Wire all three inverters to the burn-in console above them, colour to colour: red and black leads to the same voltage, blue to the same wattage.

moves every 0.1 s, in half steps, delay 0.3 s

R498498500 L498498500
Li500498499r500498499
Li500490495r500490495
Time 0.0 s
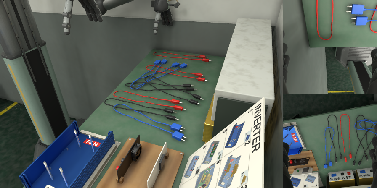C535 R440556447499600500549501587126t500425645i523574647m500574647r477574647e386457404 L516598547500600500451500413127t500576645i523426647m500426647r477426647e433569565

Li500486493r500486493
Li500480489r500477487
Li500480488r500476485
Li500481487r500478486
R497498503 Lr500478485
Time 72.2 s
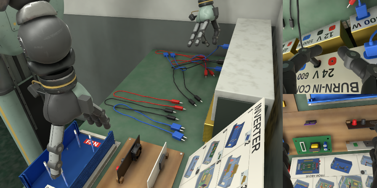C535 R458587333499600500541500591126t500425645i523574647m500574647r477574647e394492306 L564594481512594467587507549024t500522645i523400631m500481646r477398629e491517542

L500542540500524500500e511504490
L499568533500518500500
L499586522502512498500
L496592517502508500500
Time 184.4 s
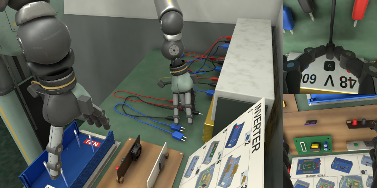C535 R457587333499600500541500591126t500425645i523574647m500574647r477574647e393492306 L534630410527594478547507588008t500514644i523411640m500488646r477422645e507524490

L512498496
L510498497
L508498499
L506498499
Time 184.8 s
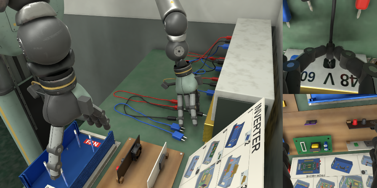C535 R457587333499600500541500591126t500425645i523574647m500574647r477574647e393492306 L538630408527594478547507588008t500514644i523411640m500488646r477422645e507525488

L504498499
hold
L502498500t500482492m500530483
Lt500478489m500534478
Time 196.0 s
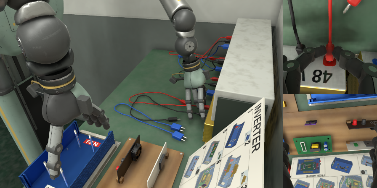C535 R457586333499600500541500591126t500425645i523574647m500574647r477574647e394492306 L546630417527594479546506589007t500512643i523422645m500488646r477422645e506526495

L502500500e500492502
L491500505
L490500503
hold
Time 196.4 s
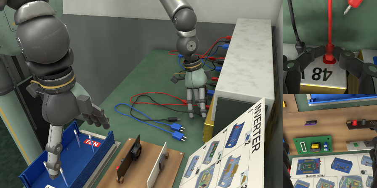C535 R457587333499600500541500591126t500425645i523574647m500574647r477574647e394492306 L546630417527594479546506589007t500512643i523422645m500488646r477422645e506525494

hold
Lt500476487m500538476
L494500503t500491496m500515494
Lt500501500m500501500
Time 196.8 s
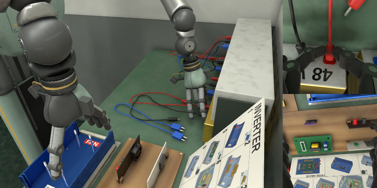C535 R458587333499600500541500591126t500425645i523574647m500574647r477574647e393492306 L546630417528594479546506589007t500512643i523422645m500488646r477422645e507525495

Lm500499500
hold
Lt500500499m500500499
Lt500502499m500498499
Lt500506500i500492496m500495499r500492496
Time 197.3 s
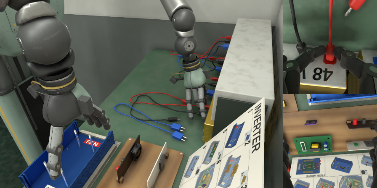C535 R457587333499600500541500591126t500425645i523574647m500574647r477574647e393492306 L545630417528594479546506589012t500515644i523422645m500486647r477422645e507525496

Lt500507501i500486492m500494500r500484491
Lt500505501i500486492m500496500r500483490
L496494503t500502501i500487491r500485490
L491476505i500488491r500490492
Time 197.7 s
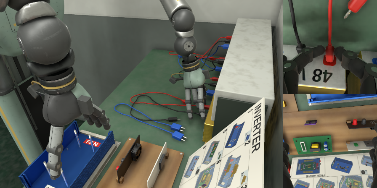C535 R457587333499600500541500591126t500425645i523574647m500574647r477574647e393492306 L545630418527594479546506589018t500518644i523419644m500483646r477418643e506525496

L483460510500502500500i500490493r500493494
L473460522500510500500
L468474531500518500500
L469488535500526500500
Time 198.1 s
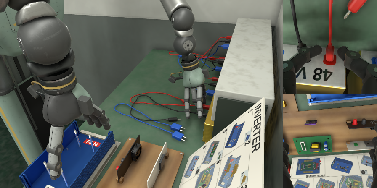C535 R457587333499600500541500591126t500425645i523574647m500574647r477574647e393492306 L544627418527594479546506589024t500521645i523402633m500480646r477401632e506522498

L471498535500530500500i500498498
L469504539500534500500
L470506541498534500500e489492548
L469506539498532500500e490492540
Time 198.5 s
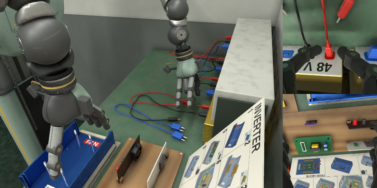C535 R457587333499600500541500591126t500425645i523574647m500574647r477574647e393492306 L537623424524594475559506581024t500521645i523399631m500480646r477398630e505520509

L472504532500528500500e491500534
L477504525500522500500e492502525
L484502518500514500500e494504517
L491500509500508500500e497502508
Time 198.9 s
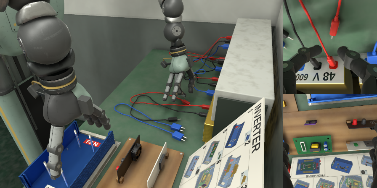C535 R457587333499600500541500591126t500425645i523574647m500574647r477574647e393492306 L531624432517594469577507564024t500521645i523399631m500480646r477398629e502519519

hold
L498500502
hold
L500500500
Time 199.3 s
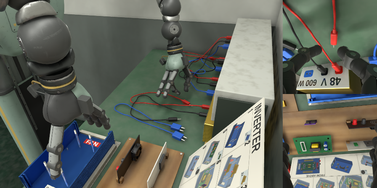C535 R457587333499600500541500591126t500425645i523574647m500574647r477574647e393492306 L528625435514594468583507556024t500521645i523399631m500480646r477398629e501519522

L504512497
L509528493
L507536495502498500500
L504538497
L500532498500500500500
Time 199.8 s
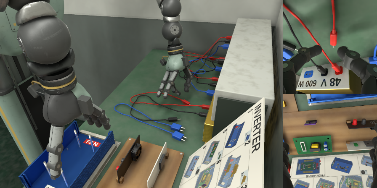C535 R457587333499600500541500591126t500425645i523574647m500574647r477574647e393492306 L529627435514594468583507556024t500521645i523399631m500480646r477398629e502520520

L498522500
L498510502
hold
hold
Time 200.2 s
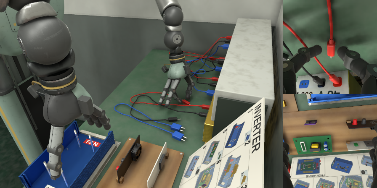C535 R458587333499600500541500591126t500425645i523574647m500574647r477574647e393492306 L530634434514594468582507556024t500521645i523399631m500480646r477398629e503524517

hold
Lt500498500i500498498m500502500
Lt500496500m500504500
L498498500
Lt500496500m500504500
Lt500496500m500504500
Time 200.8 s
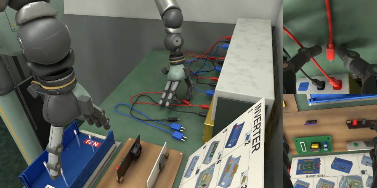C535 R457587333499600500541500591126t500425645i523574647m500574647r477574647e393492306 L530635434515594468582506556022t500520645i523399631m500481646r477398629e503525517

Lt500496500m500504500
Lt500496500m500504500
Lt500499500m500501500
Lt500488495i500499499m500519491r500502502
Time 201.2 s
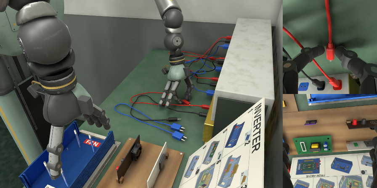C535 R457587333499600500541500591126t500425645i523574647m500574647r477574647e393492306 L530635434514594468582506556013t500516645i523400631m500485646r477398629e503525517

Lt500476487i500502502m500536477r500505504
Lt500468479i500505504m500545465r500506505
Li500507505m500543467r500506505
Lt500469480i500507505m500544467r500506505
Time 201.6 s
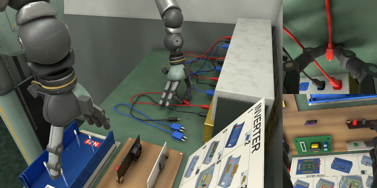C535 R457587333499600500541500591126t500425645i523574647m500574647r477574647e393492306 L530635434514594468582506556008t500514644i523401632m500488645r477400631e503525517

Lt500470481i500507505r500507505
Li500507504r500507504
Li500507504r500507504
Li500505503r500507504
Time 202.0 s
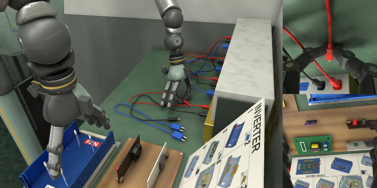C535 R457587333499600500541500591126t500425645i523574647m500574647r477574647e393492306 L530635434514594468582506556007t500512643i523409638m500488645r477407637e503525517

Li500506503r500507504
L498490502r500507504
L496474503r500507503
L492454503i500504502
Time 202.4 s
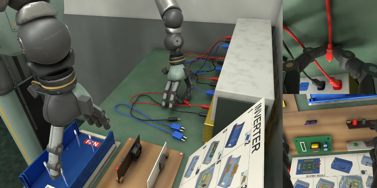C535 R457587333499600500541500591126t500425645i523574647m500574647r477574647e393492306 L530635434514594468582506556007t500512643i523416642m500488645r477416642e503525517

Re504498501 L490436503e496464513
L494426499500496500500e495462511
L497422492500492500500e498460498
L502432486500484502500
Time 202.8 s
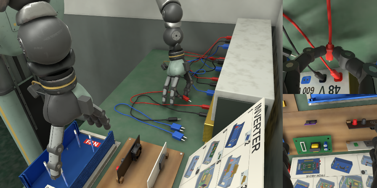C535 R457587333499600500541500591126t500425645i523574647m500574647r477574647e393492306 L529626434514594468582506557007t500512643i523421645m500488645r477423645e502520520

L507446479500474502500
L512454474500468500500
L514458472500468500500
L514460472500468500500
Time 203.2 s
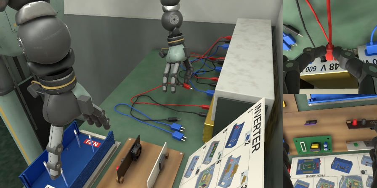C535 R457587333499600500541500591126t500425645i523574647m500574647r477574647e393492306 L530612431518594470575507566007t500512643i523422645m500488645r477423645e502513519

L514464474500468500500
L518470473500472500500
L527474474502480500500
L533482475502490500500
